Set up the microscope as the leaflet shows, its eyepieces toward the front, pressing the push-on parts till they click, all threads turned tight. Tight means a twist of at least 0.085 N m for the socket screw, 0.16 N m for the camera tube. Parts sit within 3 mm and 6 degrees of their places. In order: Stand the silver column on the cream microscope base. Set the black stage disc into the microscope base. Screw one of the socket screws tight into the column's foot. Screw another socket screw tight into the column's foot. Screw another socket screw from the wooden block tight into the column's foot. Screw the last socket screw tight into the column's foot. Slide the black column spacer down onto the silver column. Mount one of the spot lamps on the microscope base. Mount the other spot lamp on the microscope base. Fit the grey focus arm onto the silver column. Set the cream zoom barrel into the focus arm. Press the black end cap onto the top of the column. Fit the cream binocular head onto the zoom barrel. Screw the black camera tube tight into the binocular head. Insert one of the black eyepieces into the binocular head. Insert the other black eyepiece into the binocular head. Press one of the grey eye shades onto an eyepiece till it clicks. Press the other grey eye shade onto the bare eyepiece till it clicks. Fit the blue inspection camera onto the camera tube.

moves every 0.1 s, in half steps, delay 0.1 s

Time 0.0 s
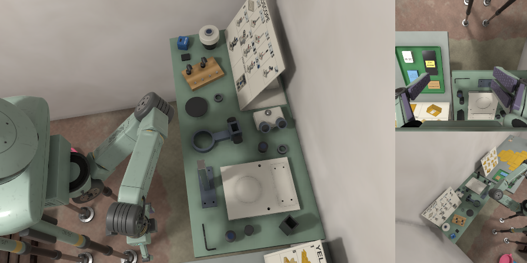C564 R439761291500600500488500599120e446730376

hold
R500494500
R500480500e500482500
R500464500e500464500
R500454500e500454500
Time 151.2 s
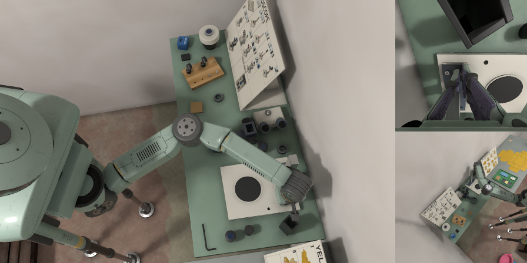C564 R547810326499600509400499507004e471749369

R499502497498610512500
R499502497498608512500
R499502497498608512500
R498502499499608510500
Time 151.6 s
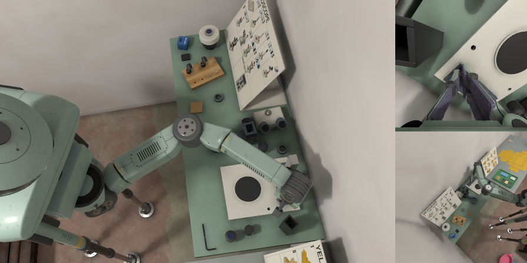C564 R547810326499600509441492580004e471750369

R498502499499610510500
R498502499498608512500
R498502499500606513500
R499502497499602510510
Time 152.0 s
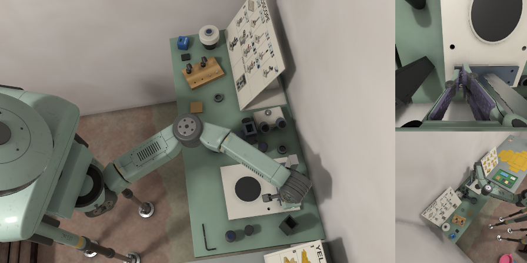C564 R546810326499600509514491599004e471751369

R499502497500568506500
R501502498499526504500
R500500500
hold
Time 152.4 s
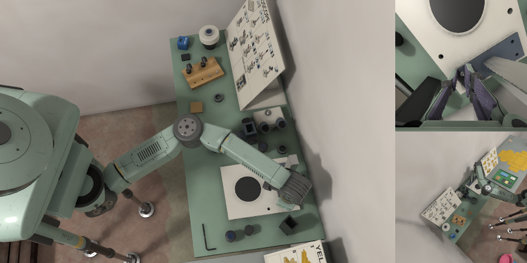C564 R546810326499600509543492590016e471751369

hold
hold
R502500501501458496500
R502500501502414492500
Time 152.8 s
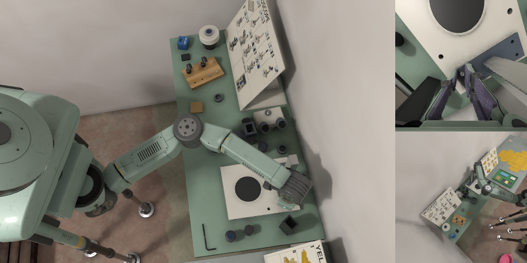C564 R546810326499600509533492594016e471751369

R502500501501394490500
R502500501501394490500e503504499
R501500503501390490500
R502500501501390490500
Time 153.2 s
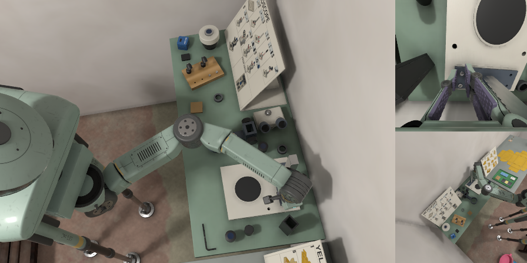C564 R546810326499600509450491586016e471751369

R501500503501392490500
R501500503501392490500
R499500502501390490500
R499500502501392490500
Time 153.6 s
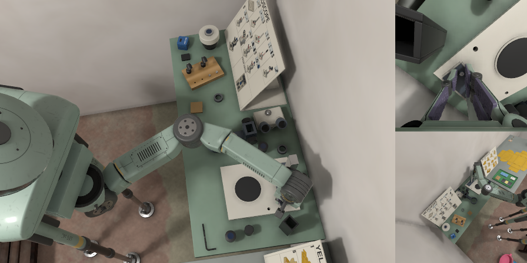C564 R547810326499600509404496527016e471750369

R499500502503392490500
R499500502503392490500
R499500502501394490500
R497500501501392490500
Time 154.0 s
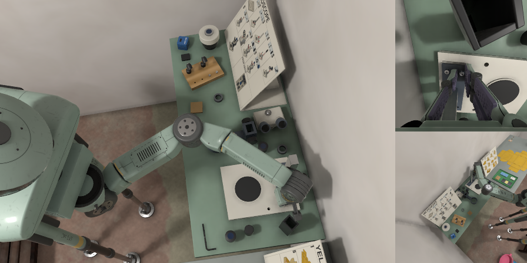C564 R546810327499600509412503453016e471749368

R497500501501392490500
R498500499501390490500
R499500502502392488500
R498500499501394490500
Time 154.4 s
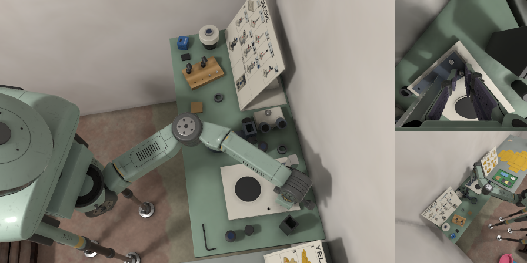C564 R546810327499600509461508408016e470747369

R498500499501390490500
R498500499501390490500
R498498499501392490500
R499498497501398490500
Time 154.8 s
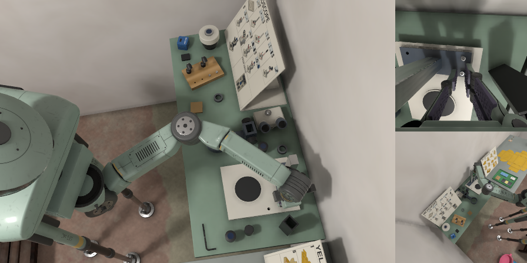C564 R546810327499600509536509407016e470745369

R500500500502432494500
R500502500501474498500
hold
R500500500500500500491
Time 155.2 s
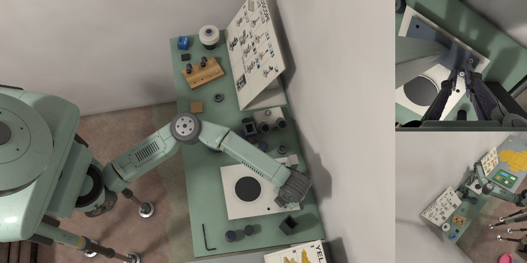C564 R546810327499600509562508422016e470745368

hold
R500500500
hold
hold
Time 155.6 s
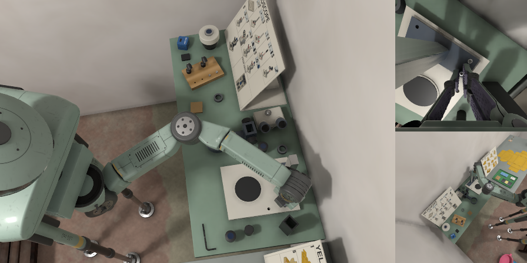C564 R546810327499600510563508423006e470745368

hold
R498500499499508502497
R498500499499544504500
R497500501500582508500
R499500502499606510500
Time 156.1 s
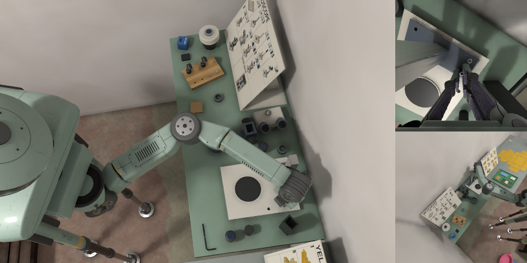C564 R546810327500600509538509408005e470745369

R500500500498608512500
R500500500498612512500
R500500500501610511500
R500500500501608511500
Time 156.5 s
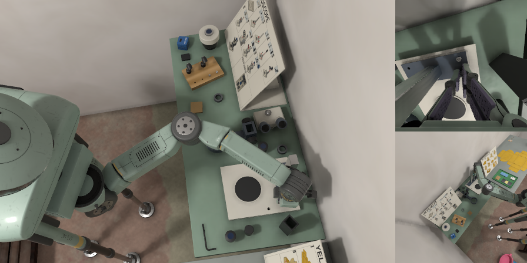C564 R546810327499600509463508408004e470747369

R500502500500610513500
R500502500498608512500
R500502500498610512500
R500502500499608510500
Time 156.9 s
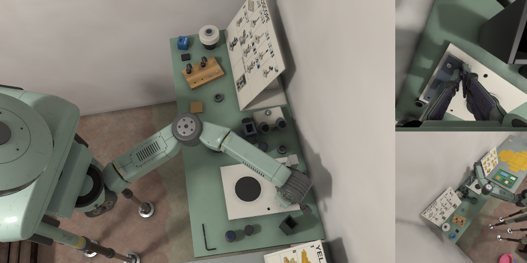C564 R547810326499600509409503460004e470748369

R500502500501610511500
R499502497501610511500
R499502497500608513500
R499502497498608512500
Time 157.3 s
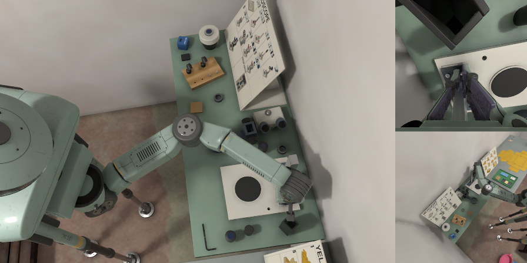C564 R547810326499600510407496536004e471749369

R498502499498608512500
R498502499499608510500
R498502499499606510500
R498502499498608512500
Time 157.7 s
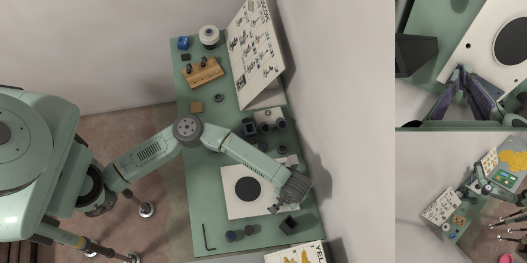C564 R546810326500600509450492586004e471750369

R498502499500606513500
R498502499499606510500
R498502499499600510510
R498502499500568508500
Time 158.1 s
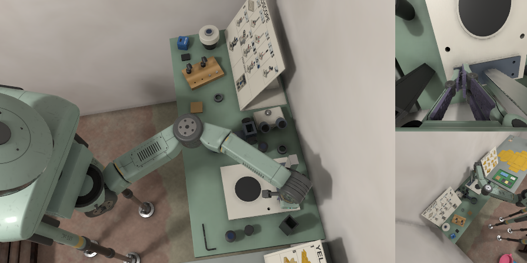C564 R546810326500600509524491597004e470751369

hold
hold
hold
hold
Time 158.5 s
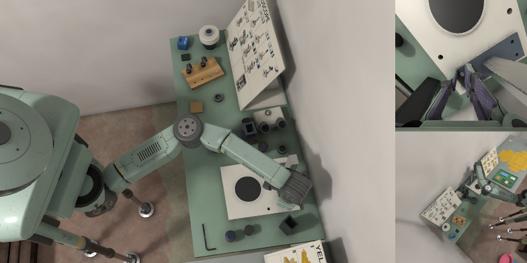C564 R546811326499600510543492590016e471751369

R503498499499456496500
R503498499500410492500e500506500
R502498501501388490500
R502500501501388490500
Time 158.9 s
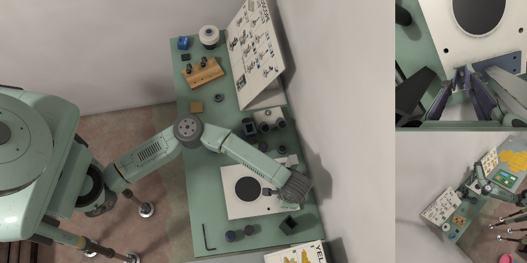C564 R546810326499600509484491598016e471752369

R501500503504386489500
R501500503504386489500
R502500501501386490500
R501500503499386489500
